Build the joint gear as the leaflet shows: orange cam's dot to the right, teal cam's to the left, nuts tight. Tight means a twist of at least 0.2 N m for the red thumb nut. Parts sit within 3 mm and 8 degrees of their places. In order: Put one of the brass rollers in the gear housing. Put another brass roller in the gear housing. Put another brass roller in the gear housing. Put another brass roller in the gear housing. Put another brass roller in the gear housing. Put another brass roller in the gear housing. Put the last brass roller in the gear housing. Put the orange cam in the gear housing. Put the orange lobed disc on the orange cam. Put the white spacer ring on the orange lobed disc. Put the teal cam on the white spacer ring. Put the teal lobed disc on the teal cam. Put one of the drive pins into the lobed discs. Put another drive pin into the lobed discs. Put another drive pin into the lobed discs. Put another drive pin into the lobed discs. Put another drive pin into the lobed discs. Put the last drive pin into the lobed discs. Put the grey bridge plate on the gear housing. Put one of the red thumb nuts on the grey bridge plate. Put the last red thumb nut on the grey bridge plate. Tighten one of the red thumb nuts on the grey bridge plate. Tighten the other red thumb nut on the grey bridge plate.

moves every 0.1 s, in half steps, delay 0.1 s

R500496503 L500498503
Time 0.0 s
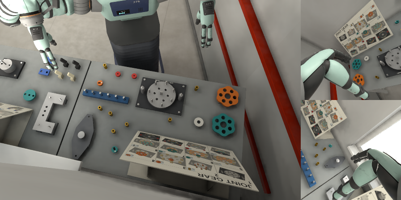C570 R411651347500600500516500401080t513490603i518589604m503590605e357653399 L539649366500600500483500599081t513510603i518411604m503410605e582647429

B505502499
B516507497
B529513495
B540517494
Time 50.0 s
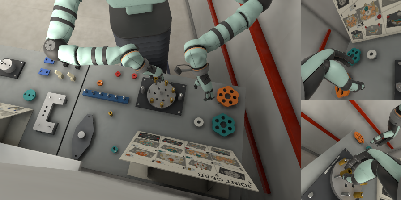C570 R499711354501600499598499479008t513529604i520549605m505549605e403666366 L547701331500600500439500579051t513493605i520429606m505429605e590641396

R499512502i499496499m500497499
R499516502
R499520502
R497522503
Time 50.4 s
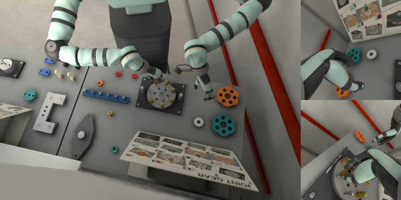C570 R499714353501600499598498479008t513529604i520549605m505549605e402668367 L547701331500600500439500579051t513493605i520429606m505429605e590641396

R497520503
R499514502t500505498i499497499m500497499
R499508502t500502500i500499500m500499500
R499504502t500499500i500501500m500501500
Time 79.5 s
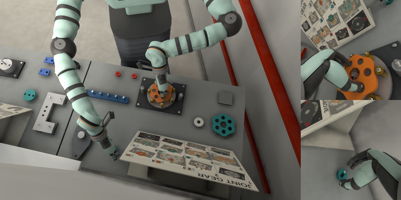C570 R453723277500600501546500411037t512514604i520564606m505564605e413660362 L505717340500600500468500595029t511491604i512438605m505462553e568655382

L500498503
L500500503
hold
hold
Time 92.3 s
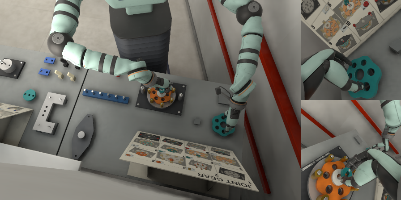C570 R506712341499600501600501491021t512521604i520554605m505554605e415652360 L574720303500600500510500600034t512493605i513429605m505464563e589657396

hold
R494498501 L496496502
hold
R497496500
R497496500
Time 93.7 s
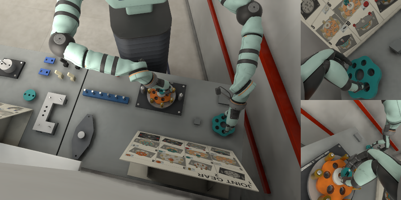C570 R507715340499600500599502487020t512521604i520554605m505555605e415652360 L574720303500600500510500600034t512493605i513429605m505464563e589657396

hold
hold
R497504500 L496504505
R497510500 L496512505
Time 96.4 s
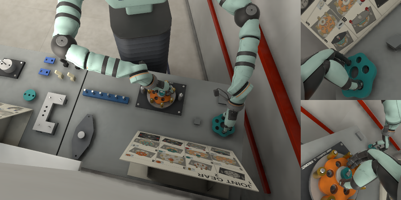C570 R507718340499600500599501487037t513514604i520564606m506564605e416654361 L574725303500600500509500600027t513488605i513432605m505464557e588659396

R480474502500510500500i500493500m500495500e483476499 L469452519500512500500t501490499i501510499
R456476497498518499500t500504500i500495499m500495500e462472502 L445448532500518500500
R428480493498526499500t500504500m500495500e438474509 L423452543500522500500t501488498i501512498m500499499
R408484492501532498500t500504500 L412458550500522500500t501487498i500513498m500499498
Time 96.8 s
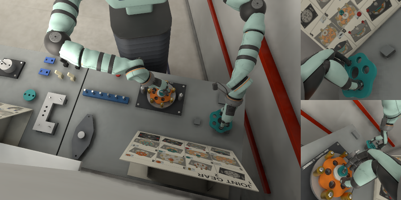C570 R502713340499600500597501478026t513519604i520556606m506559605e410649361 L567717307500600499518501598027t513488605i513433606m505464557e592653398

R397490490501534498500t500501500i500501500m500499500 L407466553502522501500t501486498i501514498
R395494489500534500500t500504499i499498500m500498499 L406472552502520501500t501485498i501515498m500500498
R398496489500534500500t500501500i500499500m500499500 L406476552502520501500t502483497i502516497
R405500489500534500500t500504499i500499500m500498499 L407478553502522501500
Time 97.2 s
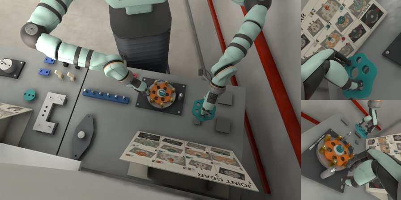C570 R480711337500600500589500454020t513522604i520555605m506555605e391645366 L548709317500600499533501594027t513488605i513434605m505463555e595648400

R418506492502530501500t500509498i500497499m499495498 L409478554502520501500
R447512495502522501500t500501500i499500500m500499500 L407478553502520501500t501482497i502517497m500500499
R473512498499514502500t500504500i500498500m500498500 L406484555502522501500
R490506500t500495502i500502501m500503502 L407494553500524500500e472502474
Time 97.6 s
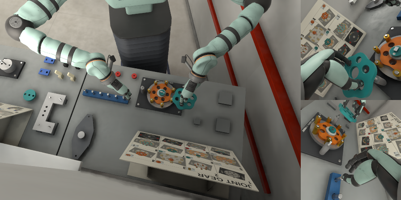C570 R463713335501600500576500435011t513528603i520553604m505552604e379645373 L527705329500600500548500588027t513488605i513434605m505463554e593647398

R499500502500502500500t500496501m500503501 L412504550500526500500e470506473
L434522539502524501500e474518478
L456536528502518501500
L477532515499512502500
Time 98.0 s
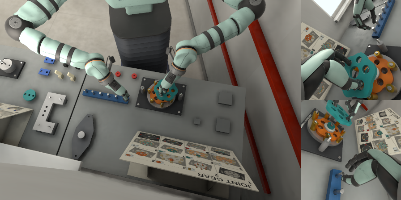C570 R462714335500600500574500433018t513524604i520555605m505555605e378645374 L509707339500600500563500578027t513488605i514434605m505463553e587648393

L492522506
L499510504500502500500
hold
hold
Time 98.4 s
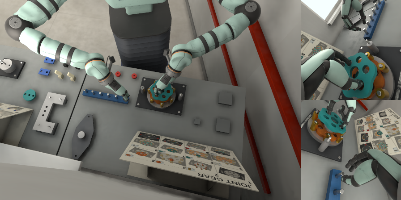C570 R462714335500600500574500433018t513524604i520555605m505555605e378645374 L506713341500600500567500574027t513488605i514434605m505463553e585653392

L502496501
hold
L502500501
L503506503497500497500
L503508503
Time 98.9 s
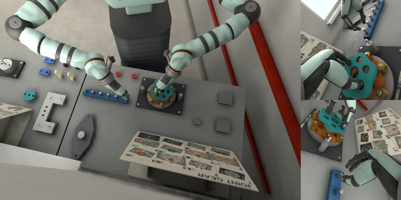C570 R462714335500600500574500433018t513524604i520555605m505555605e378645374 L506713340500600500567500574027t513488605i514434605m505463553e585653392

L502508501
L500510503
L500510503
hold
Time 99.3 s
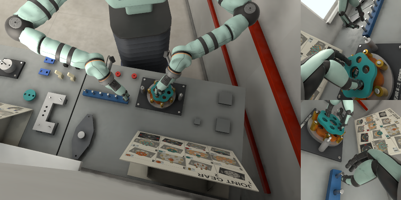C570 R462714335500600500574500433018t513524604i520555605m505555605e378645374 L506716340501600498567501574027t513488605i514434605m505463553e585655392

L500500503
L500498503
hold
hold
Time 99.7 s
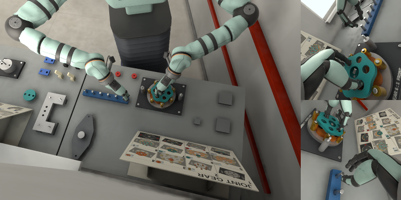C570 R462714335500600500574500433018t513524604i520555605m505555605e378645374 L506717340501600498567501574027t513488605i514434605m505463553e585655392

hold
hold
L503496503
hold
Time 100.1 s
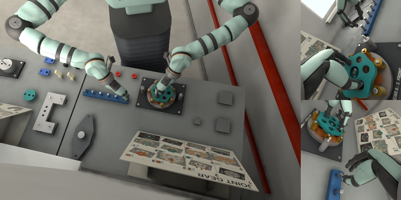C570 R462714335500600500574500433018t513524604i520555605m505555605e378645374 L506717340501600498567501574027t513488605i514434605m505463553e585655392

hold
hold
L502498501
hold
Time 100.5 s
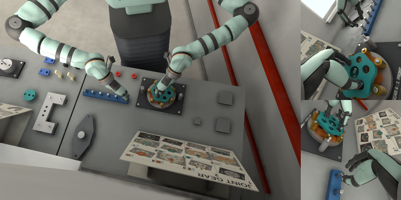C570 R462714335500600500574500433018t513524604i520555605m505555605e378645374 L507717340501600498567501574027t513488605i514434605m505463553e585655393

Lt501484497i501516497m500499499
R502504501 L500500503t501486498i500513498
R502512501 L500504503t501488498i500511498
R502518501 L499506502t500490499i500510499
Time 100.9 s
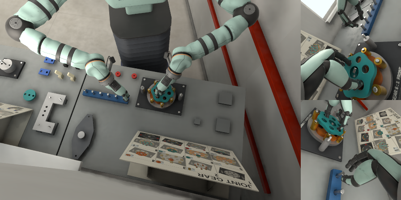C570 R462715335500600500574500433018t513524604i520555605m505555605e378646374 L507718340501600498567501574027t514488605i513434605m505462553e585655393

R500520503499500502500t500501500i500499500m500498500 L500504503t500491499i501509499
R500514503t500505500i500495500m500495500 L500500503t500496500i501504500
R500506503m500495500 L500498503t500501500i501500500
Rt500505500i500494500m500494500 L500498503i500499500
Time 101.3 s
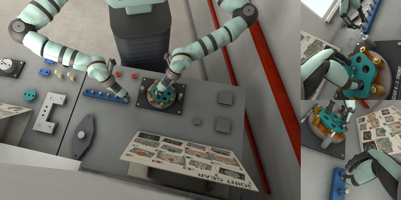C570 R462719335500600500574500433013t513526604i520552606m505552606e379649373 L507719340501600498567501574029t514488605i513433605m505462552e585656393

R502498501t500504500i500494500m500494500 Lt500501500i500498500
Rt500504500i500494500m500494500 Lt500502500i500498500
Ri500494500m500494500 Lt500503500i500497500
Rt500504499i500498499m500499499 Lt500503500i500498500m500500501
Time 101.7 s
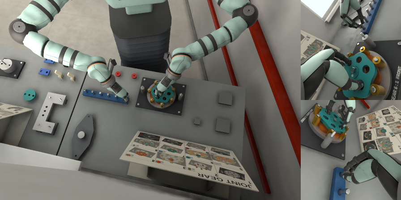C570 R462719334500600500574500433004t513529605i520546606m506546606e379649373 L507719340501600498567501574032t514490605i513430605m505462552e585657393

Rt500508497i499497498m500498498 Lm500501504
Rt500506498i499498498m500499498 Lm500502506
R500490503i500500499 L500490503t499500500m500501506
R500478503t501505498i500501499 L500480503i500501500m500500506
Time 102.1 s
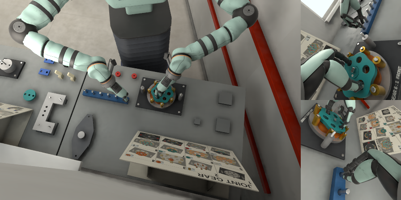C570 R462719335500600500574500433002t512530605i520544606m506546605e379649373 L507719340501600498567501574034t514493605i513429605m505463557e585657393

R503470503i500501499 L502476501498504499500t499496500i499505500
R507468504500498500500t502506498i500501499 L504476501500506500500i500505500
R527466504500496500500i500501499 L520472498500512500500t500496500i500505500m500500501
R553466502498492499500i500500499 L539468493500522500500t500496500i500504500
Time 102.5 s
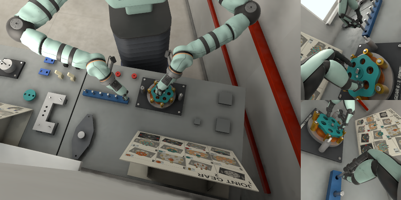C570 R463713335500600499575500434003t512530604i520544606m506546605e379646373 L507714340501600498570501571029t513490605i513433605m505463562e586654393

R577468501498490499500e552488468 L559466489502528501500t500496500
R591470502498490499500e569490463 L571464486502532501500t500500499
R597472502497490497500 L577464485502534501500t500495499i500506499m500500499
R597476502497488497500t502507498i500500498 L577468485502534501500t500498500i500501500m500500501
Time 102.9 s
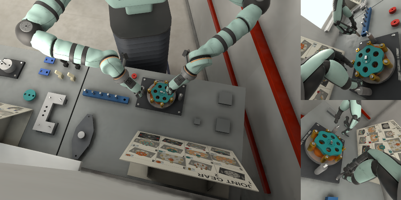C570 R481707334501600499579499439003t512530604i520544606m506546605e390643367 L521707337500600498584501554024t513487604i513437605m505463562e592647397

R586484503498488496500 L577470485501534498500t500499500i500499500m500500501
R568494502498490496500t502507498i499498498 L575472484501534498500
R543504502497494497500 L568478486502532501500
R519510502i499496499 L561484488502532501500
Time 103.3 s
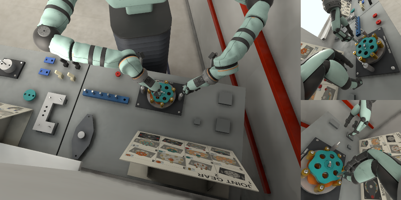C570 R499705334503600498584497446002t514531604i520547605m506546605e406644361 L538701333499600499595501531022t513485604i513437605m505463563e596647402

R503508503 L545494493501526498500
L524504496501518498500
L508504499500510497500
R497496503 L502500501
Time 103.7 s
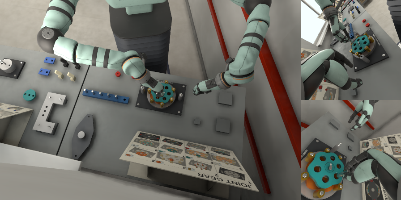C570 R500707334503600497584496446002t514531604i521546606m506546605e408646361 L547701331499600500599501514023t513485604i513437605m505463563e595650401

hold
hold
R499498502500498500500
hold
hold
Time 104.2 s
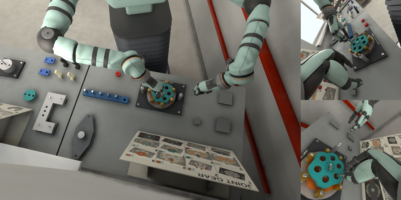C570 R500707334503600497585496447002t514531604i521546606m506546605e408646361 L548701331500600500599500513023t513485604i513437605m505463563e594650400

R497496503 L496496502
hold
L497498503
hold
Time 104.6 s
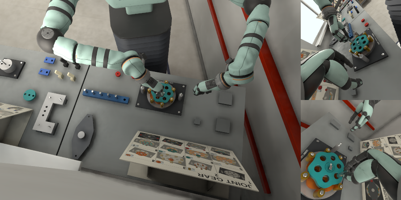C570 R500707335503600497585496447002t514531604i521546606m506546605e408646361 L547701331500600500599500513023t513485604i513437605m505463563e594650400

hold
R500504503497500500500
R499510504492500501500
R497514503t500505499
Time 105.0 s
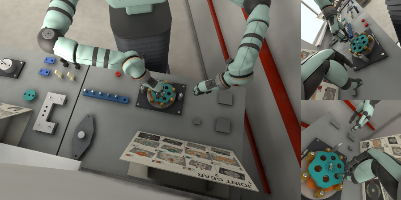C570 R500708335503600495585495447002t514531604i521546606m506546605e408647361 L547701331500600500599500513023t513485604i513437605m505463563e594650400

R496516502
R495518503
R495520503
R499518502
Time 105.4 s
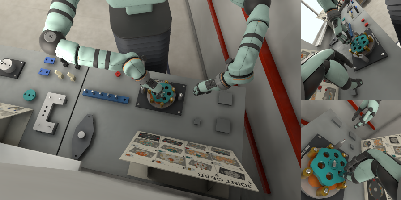C570 R500712335503600493585494447002t514531604i521546606m506546605e408650361 L547701331500600500599500513023t513485604i513437605m505463563e594650400

R500516503t500504499i499497499
R500510503t500501500i500499500m500499500
R499504502t500499500i500501500m500501500
Rt500499500i500501500m500502500
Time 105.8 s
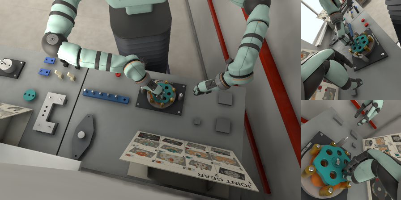C570 R500716335503600493585494447003t514530605i521547606m506546606e408653362 L547701331500600500599500513023t513485604i513437605m505463563e594650400

Rt500498500i500502500m500502500
Rt500498500i500503500m500503500
Rt500495500i500507500m500506500
Rm500506500
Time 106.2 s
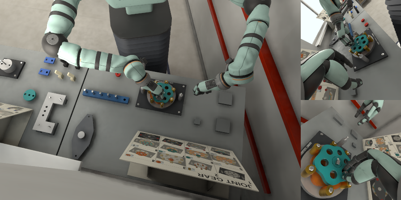C570 R500716335503600493585494447008t513528605i521549606m506549605e408653362 L547701331500600500599500513023t513485604i513437605m505463563e594650400

hold
Ri499502500
R497496503500502500500t499499500
R496488502
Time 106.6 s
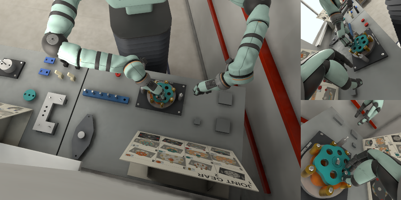C570 R500716335503600493585494447018t513524605i520555606m506554605e408653362 L547701331500600500599500513023t513485604i513437605m505463563e594650400

R487480503500506500500
R466476506502514501500
R440476507503522500500
R414482510503526500500e434480518
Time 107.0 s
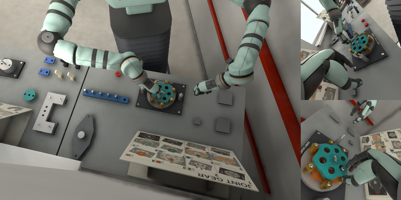C570 R495712335502600494580495440018t513524605i520555606m506555605e405651362 L547701331500600500599500513023t513485604i513437605m505463563e594650400

R399488513503528500500
R395492512504530501500
R393494510503530503500
R392496512504528501500
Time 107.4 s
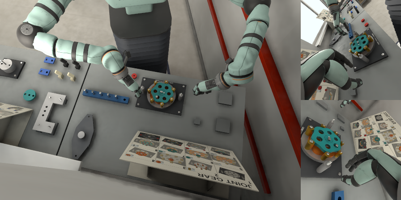C570 R473710337501600496565496424018t512524605i520555606m506555605e388648368 L547701331500600500599500513023t513485604i513437605m505463563e594650400

R393498513504528501500
R393500513504530501500
R396504510504530501500
R404508509504528501500e452480549
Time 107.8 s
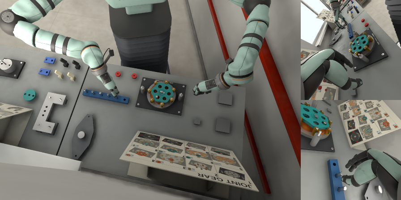C570 R452710339501600498549498413018t512524605i520555606m506555605e371644379 L547701331500600500599500513023t513485604i513437605m505463563e594650400

R421510508502524501500e465480539
R451512506502518501500e481496523
R475510505502512501500
R490506502
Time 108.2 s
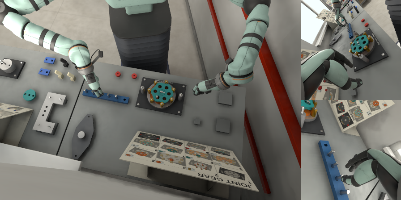C570 R435713341500600500531499405018t512524605i520555606m506555605e363641388 L547701331500600500599500513023t513485604i513437605m505463563e594650400

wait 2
R500496503
hold
R500500503
R500508503
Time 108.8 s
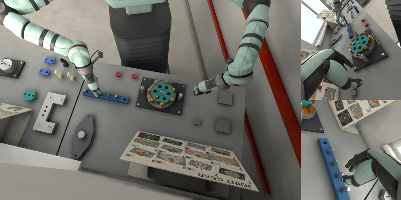C570 R434714341500600500530500405018t512524605i520555606m506555605e362642389 L547701331500600500599500513023t513485604i513437605m505463563e594650400

R502516501
R500518500
R499518502t500505500i500494500m500495500
R500510503t500506500i500493500m500494500
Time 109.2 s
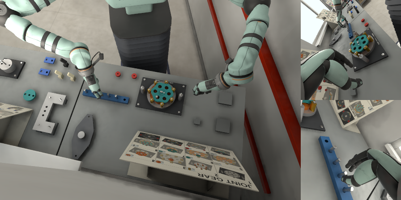C570 R434717341500600500530500405018t512524605i520555606m506555605e363644388 L547701331500600500599500513023t513485604i513437605m505463563e594650400

R500504503t500506500i500493500m500494500
Rt500506500i500493500m500494500
Rt500505500i500493500m500494500
Rt500501499i500496499m499498499
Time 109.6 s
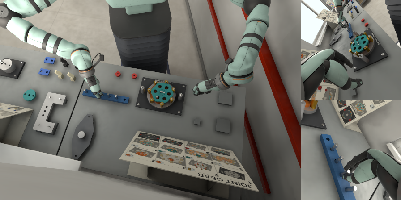C570 R434719341500600500530500405005t513530605i520548606m506548606e363645388 L547701331500600500599500513023t513485604i513437605m505463563e594650400

Rt501506498i499496498m499498498
Rt501510496i499497498m499497497
Rt501508498i500500499m500498499
R500492503i500501499
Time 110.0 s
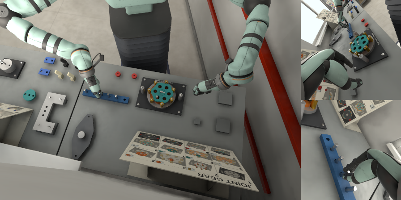C570 R434719341500600500530500405002t512530605i520543606m505546605e363645388 L547701331500600500599500513023t513485604i513437605m505463563e594650400

R500482503t502506498i500501499
R500474503i500501499
R500466503500498500500i500501499
R507458501500496500500
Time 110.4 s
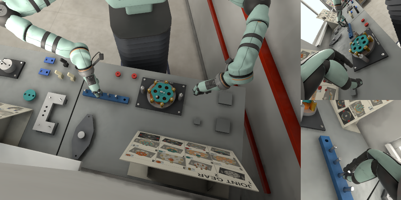C570 R434716341500600500530500405002t512530604i520543606m505546605e362644389 L547701331500600500599500513023t513485604i513437605m505463563e594650400

R523448501500494500500
R543442502500490500500
R570448500498488499500
R588462500498488499500e554496444
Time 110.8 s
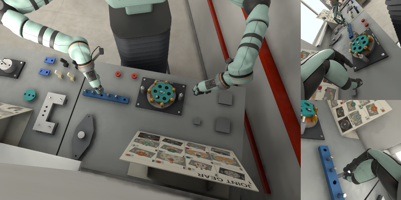C570 R439706341500600500535500406002t512530604i520543606m505546605e364639387 L547701331500600500599500513023t513485604i513437605m505463563e594650400

R597476499498488499500
R599484499498488499500
R598490500498488499500
R598496500498490499500t502507498i500500499
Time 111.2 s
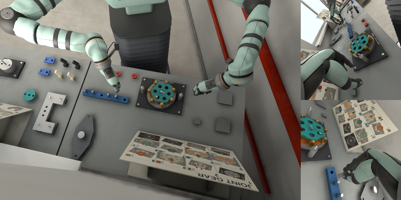C570 R460700340501600499544499410002t512530604i520543606m505546605e377639374 L547701331500600500599500513023t513485604i513437605m505463563e594650400

R598498500498490499500t502508498i500500499
R598498500497490497500i500499499m500497499
R598498500497490497500i499499499
R598500500498490499500i499499499e591510474
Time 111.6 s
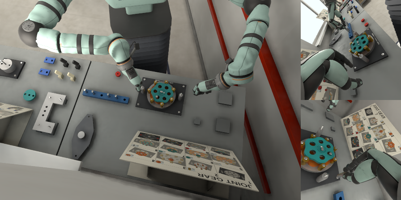C570 R482700340501600498551498414001t512531604i520543606m505546605e396643364 L547701331500600500599500513023t513485604i513437605m505463563e594650400

R598504500498490499500e591510481
R594508499497488497500i500499499
R578514500497490497500
R560518500497492497500
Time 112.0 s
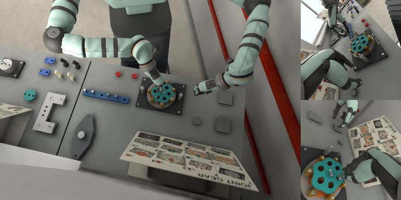C570 R505702339501600498558497418001t512531605i520543606m505546605e416645360 L547701331500600500599500513023t513485604i513437605m505463563e594650400

R531518500497494497500
R510516500
R499508502t501506498i500501499
Ri500501499
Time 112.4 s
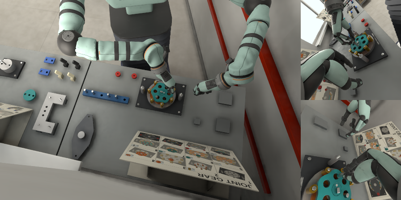C570 R514706339502600497561496421001t512531605i520543606m505546606e424650360 L547701331500600500599500513023t513485604i513437605m505463563e594650400

Ri500501499
Ri500501499
R499498502i500501499
R500504503496500505500
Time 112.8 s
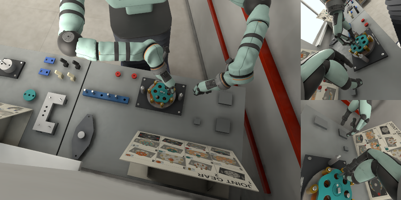C570 R514707339502600496561496421001t512530604i520543606m505546606e424650360 L547701331500600500599500513023t513485604i513437605m505463563e594650400

R500510503494500508500
R499514502
R496516502
R495518503
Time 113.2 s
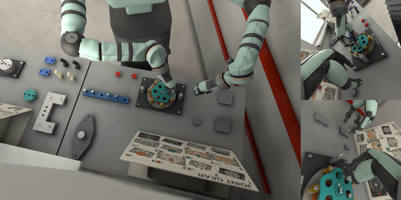C570 R514710339499600494561496421001t512531604i520543606m505546606e426651360 L547701331500600500599500513023t513485604i513437605m505463563e594650400

R495520503
R499518502
R500514500t501504499i500501500m500498499
R499510502t500501500i500501500m500499500
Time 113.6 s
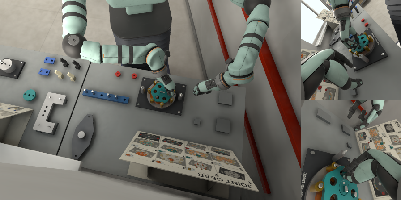C570 R514715339499600494561496421001t512530604i520543606m505546606e426654361 L547701331500600500599500513023t513485604i513437605m505463563e594650400

R497504503t500499500m500501500
R497500503t500499500i500502501m500502500
Rt500498500i500503501m500502500
Ri501506501m500503499
